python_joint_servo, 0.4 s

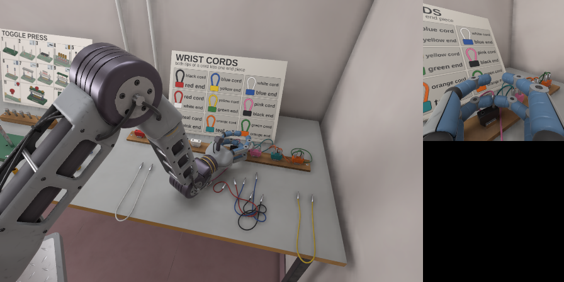R joints -17 49 117 0 -76 90, 1007 220 72, 95 30 0, 30 -95 0, 18, tips 18 -11 142, 18 23 146, -18 8 131, -18 -9 131. Torso joints 300. Camera 601 -259 622, 38 63 -67, 87 -49 3
arm.servo_j([-0.305, 0.859, 2.038, -0.004, -1.327, 1.567])
arm.gripper.move(0.018)
arm.move_thumb(0.018, -0.011, 0.142)
arm.move_index(0.018, 0.023, 0.146)
arm.move_middle(-0.018, 0.008, 0.131)
arm.move_ring(-0.018, -0.009, 0.131)
torso.move(0.300)

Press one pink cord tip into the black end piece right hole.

arm.servo_j([-0.305, 0.889, 2.028, -0.003, -1.339, 1.567])
arm.gripper.move(0.017)
arm.move_thumb(0.018, -0.010, 0.141)
arm.move_index(0.018, 0.022, 0.145)
arm.move_middle(-0.018, -0.022, 0.105)
arm.move_ring(-0.018, 0.022, 0.104)
